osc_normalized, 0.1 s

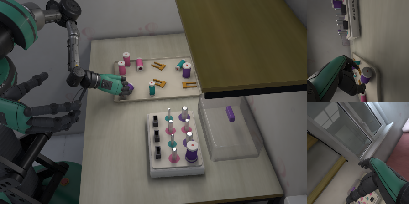R 466 -158 506, 51 84 -16, 84 -53 -10, 96, tips 15 -12 123, 21 106 124, 4 106 125, -13 107 122, -28 104 102. L 387 332 55, 14 76 -64, -98 19 1, 33, tips 15 -14 124, 16 -80 126, 6 -44 74, -10 -40 66, -22 -39 59. Base. Camera 790 -550 946, -21 67 -71, 96 27 -3

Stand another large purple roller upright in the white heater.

[0.000, 0.000, 0.000, 0.000, 0.000, 0.000, -1.00, 0.000, 0.000, 0.000, 0.000, 0.000, 0.000, 0.000, 0.000, 0.000, 0.000, 0.000, 0.000, 0.000, 0.000, 0.000, 0.005, 0.004, -0.046, 0.000, 0.000, 0.000, 0.31, 0.000, 0.000, 0.000, 0.000, 0.000, 0.000, 0.000, 0.000, 0.000, 0.000, 0.000, 0.000, 0.000, 0.000, 0.000, 0.000, 0.000, 0.000]
